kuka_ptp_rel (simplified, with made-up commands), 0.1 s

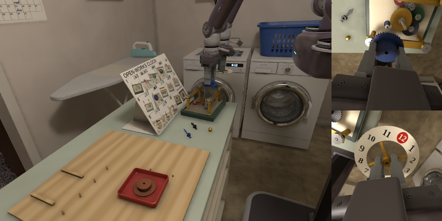R joints 9 39 28 88 0 24 -45, 462 -256 173, 0 0 -100, 59 -81 0, 17. L joints -29 39 39 65 0 36 22, 460 -29 177, 1 0 -100, -13 -99 0, 40. Torso joints 852. Base. Camera 208 851 478, 44 -78 -44, -88 -46 -6

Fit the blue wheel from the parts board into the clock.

R: PTP_REL {A1 0.03, A2 0.08, A3 -0.03, A4 -0.09, A5 0.03, A6 0.06, A7 -0.06}
R: GRIP(0.4)
L: PTP_REL {A1 0.90, A2 1.98, A3 -0.98, A4 -1.86, A5 -0.57, A6 0.32, A7 -0.46}
L: GRIP(29.9)
